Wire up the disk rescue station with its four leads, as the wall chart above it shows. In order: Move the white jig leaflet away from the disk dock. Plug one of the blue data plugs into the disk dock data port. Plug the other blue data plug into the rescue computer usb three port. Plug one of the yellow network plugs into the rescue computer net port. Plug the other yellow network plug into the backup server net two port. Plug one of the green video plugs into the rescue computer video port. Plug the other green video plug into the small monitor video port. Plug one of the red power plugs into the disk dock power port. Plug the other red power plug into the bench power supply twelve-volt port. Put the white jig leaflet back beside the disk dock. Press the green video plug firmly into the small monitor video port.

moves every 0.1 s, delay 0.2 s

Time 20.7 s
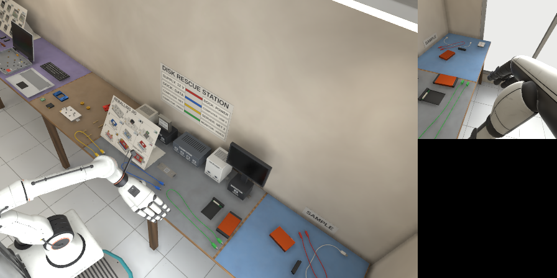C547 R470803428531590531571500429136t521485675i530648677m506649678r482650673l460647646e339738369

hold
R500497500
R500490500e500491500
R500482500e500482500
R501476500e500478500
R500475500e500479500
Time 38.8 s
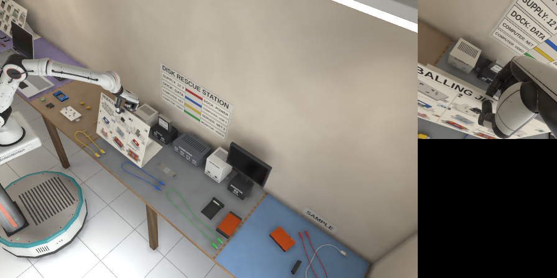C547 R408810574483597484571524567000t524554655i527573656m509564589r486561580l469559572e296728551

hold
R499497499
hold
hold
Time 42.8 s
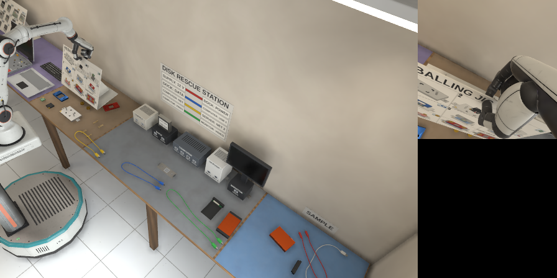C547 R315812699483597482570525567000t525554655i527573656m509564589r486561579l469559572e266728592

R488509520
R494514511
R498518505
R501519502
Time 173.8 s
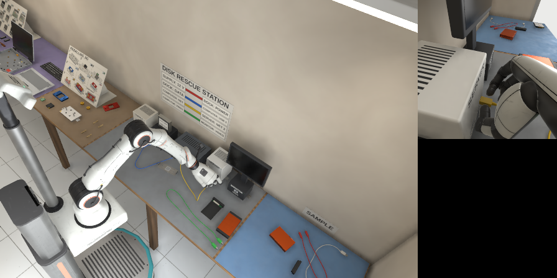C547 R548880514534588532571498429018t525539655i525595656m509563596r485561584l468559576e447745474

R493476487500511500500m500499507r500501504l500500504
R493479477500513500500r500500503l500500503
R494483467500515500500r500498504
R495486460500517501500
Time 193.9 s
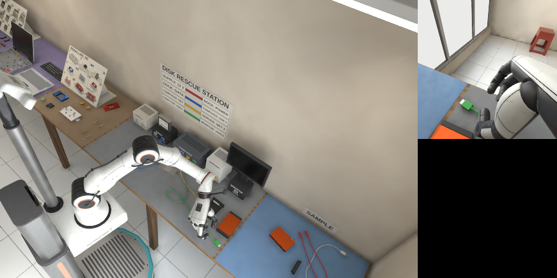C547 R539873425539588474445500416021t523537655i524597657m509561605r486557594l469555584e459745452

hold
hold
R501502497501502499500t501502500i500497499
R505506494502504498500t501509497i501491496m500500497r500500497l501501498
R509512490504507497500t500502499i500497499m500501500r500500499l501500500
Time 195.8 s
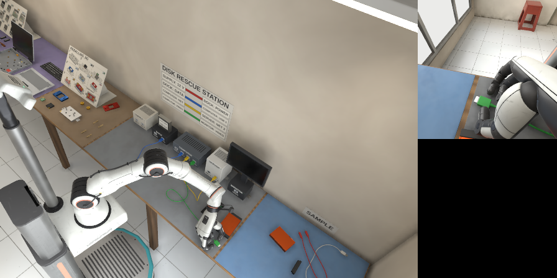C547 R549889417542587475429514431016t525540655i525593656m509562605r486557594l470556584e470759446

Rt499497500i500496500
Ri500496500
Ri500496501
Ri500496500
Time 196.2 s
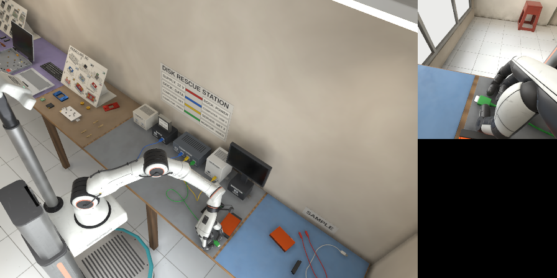C547 R549889417542587475429514431010t525544655i525590656m509562605r486557594l470556584e470759446

Ri500496500
Ri500495500
hold
Ri501496501
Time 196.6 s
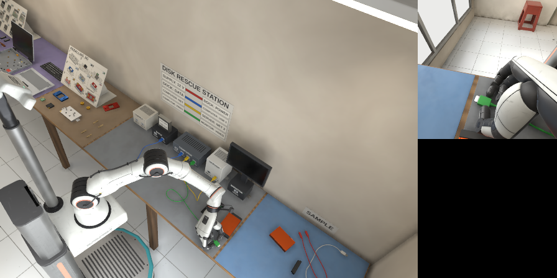C547 R549889417542587475429514431010t524542654i525585656m509562605r486557594l470556584e470759446

Ri501496500
Ri501495500
Rt500507499i500496498r500500499
Rt501518494i502487492m500500496r500500496l501500497
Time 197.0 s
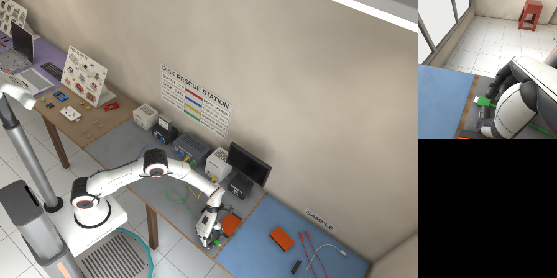C547 R549890417542587476429515431008t525542654i526580657m509562605r486557594l470556584e470758446

Rt503528488i504479486m500499495
Rt504529486i506475483m500500495r500500496l501501496
Rt504530485i506473482m500500495r500500496l501501496
R499501501m500500496r500500496
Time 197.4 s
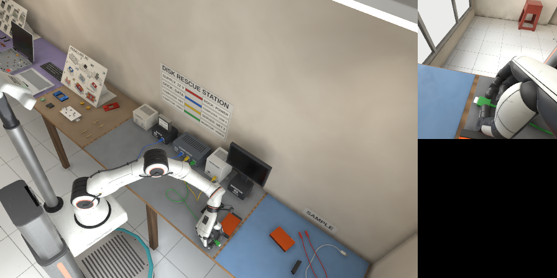C547 R549890417542587475429514431005t525544654i526580657m509561601r486557590l470556581e470759446

Rm500500496r500501496l500501497
Rt503530485m500500496r500501496l500501497
R498501501m500500496r500501496l500501497
Rm500500496r500501496l500501497
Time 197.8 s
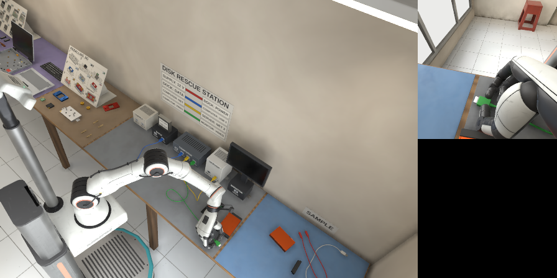C547 R549889417542587475429514431005t525545655i526581657m509562595r486557585l470557577e470759446

hold
Rm500502498r499502498l500501498
hold
hold
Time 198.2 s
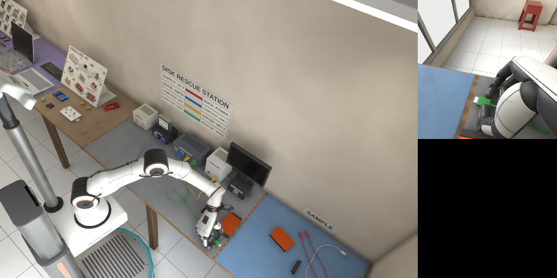C547 R549889417542587475429514431006t525545655i526581657m509563590r486560580l469559572e470759446

Rm500501499r500502499
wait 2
R498498501500498500500
R497493500500495500500
R497485499499490500500
R497477498499486499500t503526487i506474482
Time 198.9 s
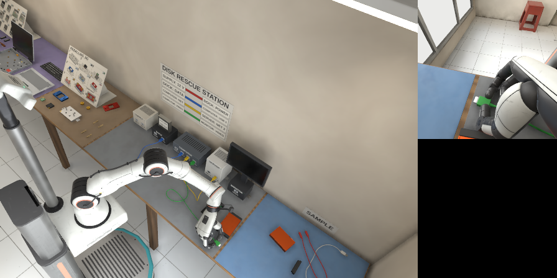C547 R549889417543587477432514428006t525545655i525581658m509564589r486561580l469559572e469757446

R497474501499484499500t502523489i505476484
R498475505499483499500t503526487i506474482
R500479513499482499500t503529485i506472480
R501482518499483499500
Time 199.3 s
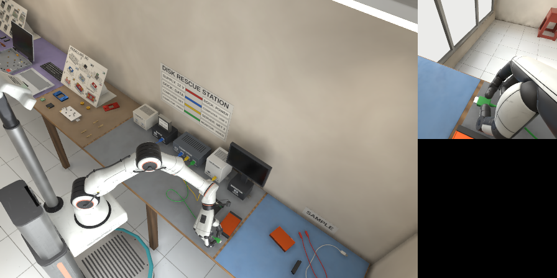C547 R549879418548587487451514414006t525545655i526581658m509564589r486561580l469559572e460745445

R502486521499483499500
R503488522499483499500
R504488522499483499500
R504488523500482499500
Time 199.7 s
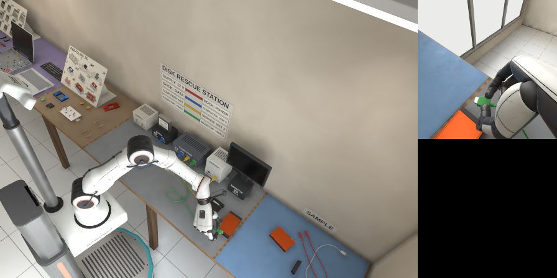C547 R550872428551586499476513404006t525545655i526581658m509564589r486561580l469559572e454738446

R503490522500482499500
R504491523499482499500
R506493524499482499500
R507495523500483499500
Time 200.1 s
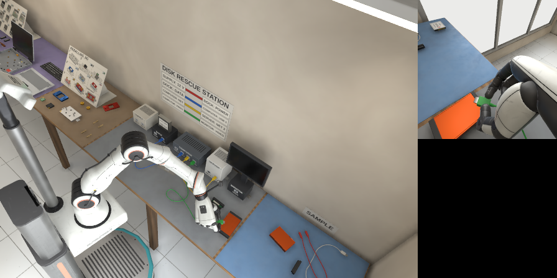C547 R552868439550586512504512401006t524545655i526581658m509564589r486561580l469559572e448734447

R507497523500482499500
R508498523500482499500
R509501523500482499500
R510503523500482499500
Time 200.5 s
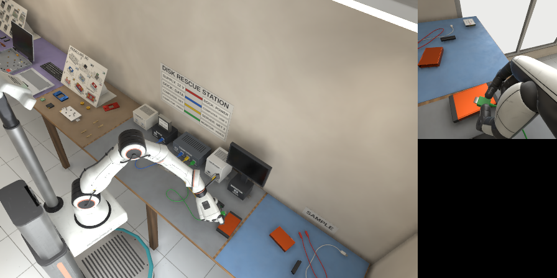C547 R555867450545586524530511405006t524545655i526581658m509564589r486561580l469559572e447733447

R510506522500482499500
R511507521500482498500
R511508520500482498500
R511508520500483499500
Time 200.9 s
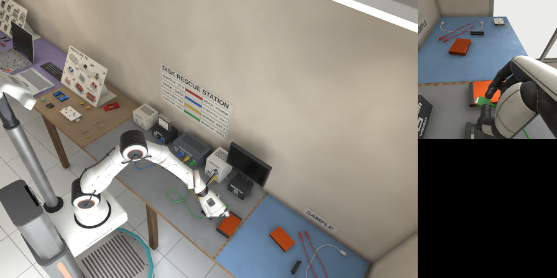C547 R559870461538586535555509417006t524545655i526581658m509564589r486561580l469559572e449735447

R511507519500484499500
R511507518501485499500
R511508518501488499500
R512508517501493499500
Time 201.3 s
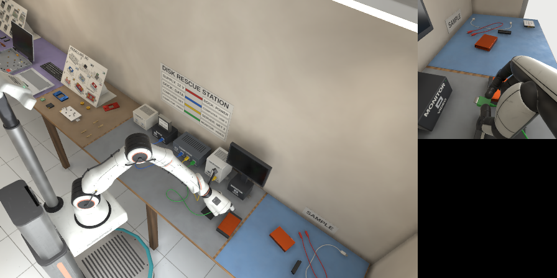C547 R564874471528586543574508434006t524545655i526581658m509564589r486561580l469559572e454739447

R515509519501497499500
R517510521
R514509518
R511506512
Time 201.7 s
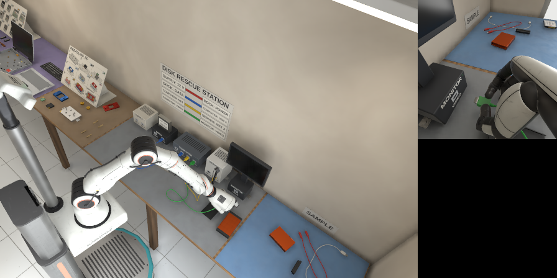C547 R569879479525586545579509439006t524545655i526581658m509564589r486561580l469559572e459745450

R506502505
R502500502500500499500t502525488i505474482m500500499r499501499l500500499
R499499500t502520491i505478485
Rt501516493i503482488m500501498r500501498l500501499
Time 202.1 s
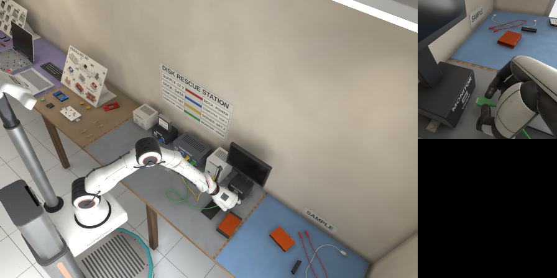C547 R573881483526585545579508439006t524545655i526581658m509564589r486561579l469559572e461748452

Rt501513495i503485491
R500498500m499500500l501500500
R502498502499502501500m500499501r500500501
R504499505499503503500
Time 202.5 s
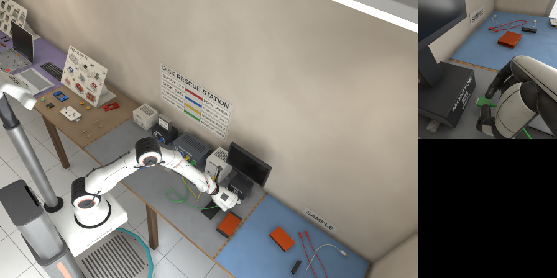C547 R573881483526585545579508439007t524545655i526581658m509565587r486562578l468560571e461748452

R504499507499504504500t501515494i503483489m500500501l501500501
R504499507500504504500t502519492i504480487r499499500
R503499506t502522490i505477485
R502499505499500501500t503525488i506475482
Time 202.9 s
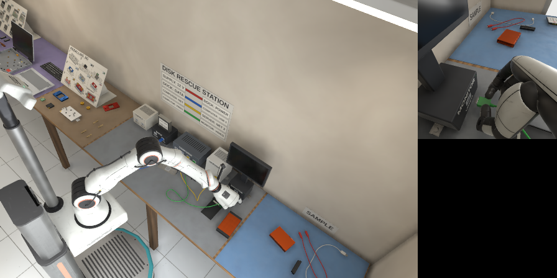C547 R575881485524587543575512435006t524545655i525581658m509564588r486562579l469560572e462750454

R502499504
R502499503500500500500t502521490i504478485m500500499r500501498l500500499
R502498502t502516493i504482488m500501498
R502498503t501513495i502485490m500500499
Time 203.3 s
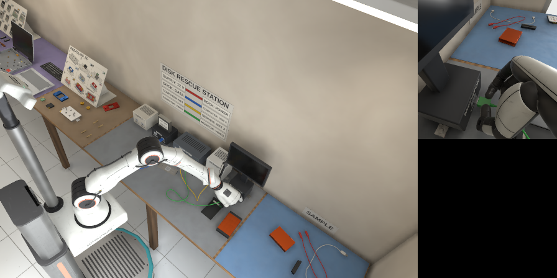C547 R576882487523588542575512435006t524545655i526581658m509564588r485561579l468560571e462751455

Rt502516494i501483490
Rt504519491i504481488m500499501r500500501l501500501
Rt505523489i505479486
Rt505526487i505476484m500500501
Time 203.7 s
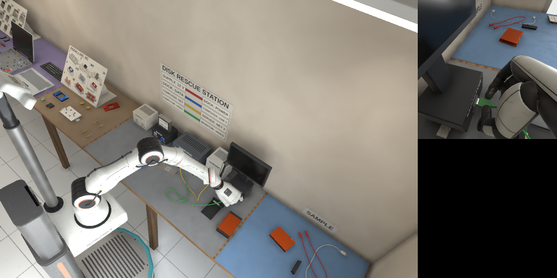C547 R576881488523588542575512435006t522544655i526580657m509564588r486562578l468560571e463752456

Rt506530485i506473481
R501498501501502501500m500500501
R502498503502505502500
R501498504500505500500
R501498505497504496500
